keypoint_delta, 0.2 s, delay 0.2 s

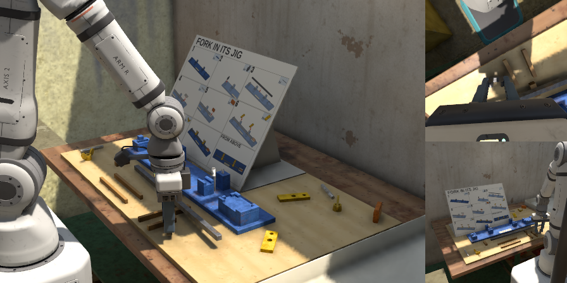R -92 593 1052, -1 100 -1, -15 0 99, 31. Base. Camera 632, 0 37 93, 100 0 0

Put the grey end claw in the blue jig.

R491456544493499531507499470 B500500500
